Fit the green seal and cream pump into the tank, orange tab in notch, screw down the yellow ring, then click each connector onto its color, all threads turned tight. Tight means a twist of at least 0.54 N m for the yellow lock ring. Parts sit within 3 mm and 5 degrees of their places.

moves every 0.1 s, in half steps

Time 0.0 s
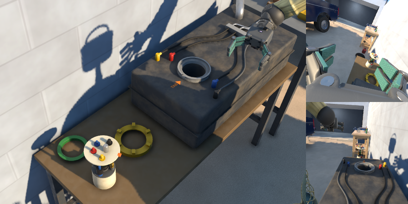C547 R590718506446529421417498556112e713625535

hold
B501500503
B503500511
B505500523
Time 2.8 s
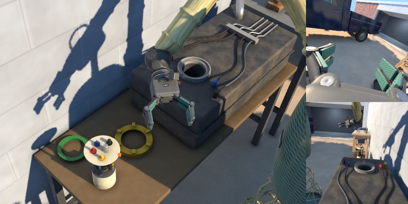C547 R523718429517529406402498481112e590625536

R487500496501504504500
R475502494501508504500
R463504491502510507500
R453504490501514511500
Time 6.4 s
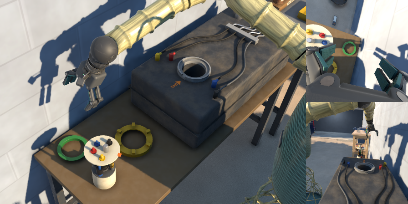C547 R446745482458591500434469568112e566671551

hold
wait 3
R501498498
hold
hold
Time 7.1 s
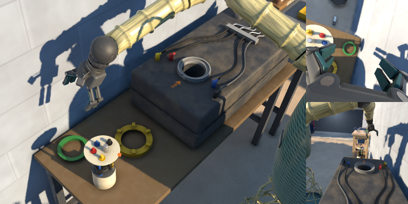C547 R446745482458591501434469568112e566671551

hold
R498506501500500500492
R493514502500502500479
R483536507500502506500
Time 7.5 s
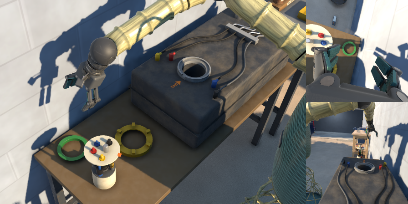C547 R445747482457590501435468569090e565672551

R474558511498504512482
R466580517498508522500
R461596520496510528490
R466596515497508518500
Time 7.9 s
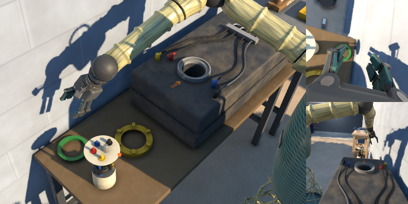C547 R437766486444583502444460573070e563680551

R471588512496508501493e475566493
R476582511496510472500e462576472
R482584511495508446492e444582442
R486576506496506438500e441576420
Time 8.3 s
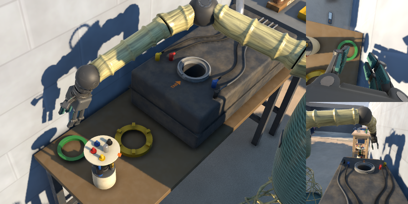C547 R432784489468595502440478577054e555696545

R491568502494506442500e438578406
R496566501496506451495
R499574502499504468500
R500586500501502484500
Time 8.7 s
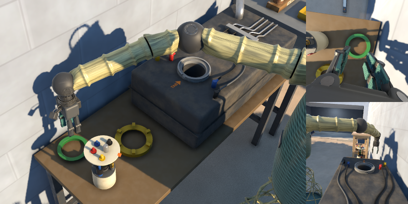C547 R432800489499600499440500580048e544712526

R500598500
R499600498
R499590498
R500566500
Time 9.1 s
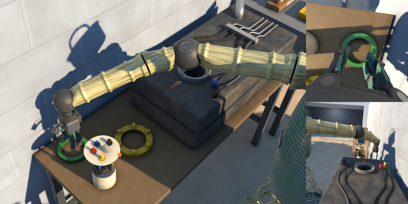C547 R431821489501600500440501580048e542726519

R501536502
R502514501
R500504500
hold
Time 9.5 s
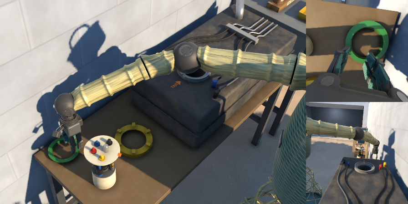C547 R431824489500600500440500580048e542729518

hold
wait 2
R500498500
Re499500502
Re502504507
